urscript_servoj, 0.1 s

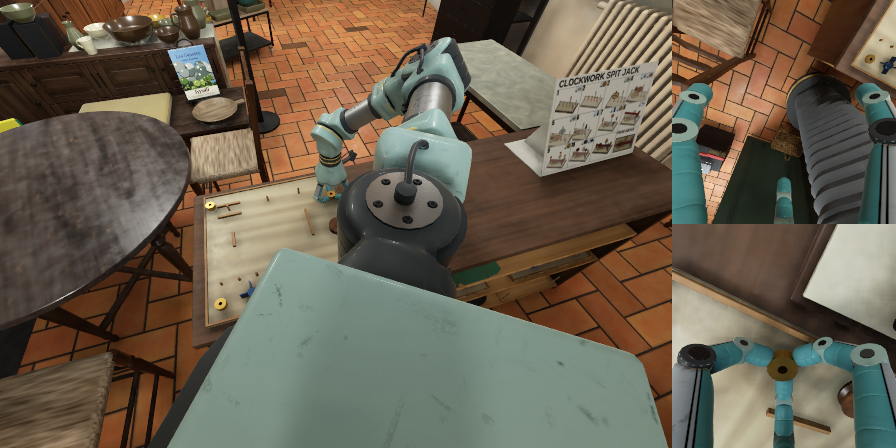R joints 89 94 -130 91 -107 57 40, 253 -622 17, 0 0 -100, -54 84 0, 21, tips 0 -20 132, 16 9 132, -15 9 132. L joints 112 20 -93 91 -107 114 -56, 488 56 375, 0 0 -100, 0 -100 0, 142, tips 0 82 147, 71 -41 147, -71 -41 147. Torso joints 392. Base. Head -71 53. Camera 49 -73 658, 19 -57 -80, -95 -33 0
servoj([1.5501, 1.6320, -2.2613, 1.5947, -1.8654, 1.0014, 0.7060]) # right
rq_move(217) # right
set_thumb([0.000, -0.020, 0.132]) # right
set_index([0.016, 0.009, 0.132]) # right
set_middle([-0.015, 0.009, 0.132]) # right
servoj([1.9492, 0.3463, -1.6306, 1.5960, -1.8751, 1.9973, -0.9804]) # left
rq_move(0) # left
set_thumb([0.000, 0.082, 0.147]) # left
set_index([0.071, -0.041, 0.147]) # left
set_middle([-0.071, -0.041, 0.147]) # left
set_torso([0.392])
set_base([0.000, 0.000, 0.0000])
set_head([-1.2391, 0.9249])

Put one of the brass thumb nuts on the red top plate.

servoj([1.5625, 1.6831, -2.1727, 1.6415, -1.9313, 1.1251, 0.4605]) # right
rq_move(243) # right
set_thumb([0.000, -0.015, 0.129]) # right
set_index([0.009, 0.005, 0.127]) # right
set_middle([-0.008, 0.005, 0.127]) # right
servoj([1.9493, 0.3474, -1.6303, 1.5973, -1.8750, 1.9972, -0.9799]) # left
set_base([0.000, 0.000, 0.0001])
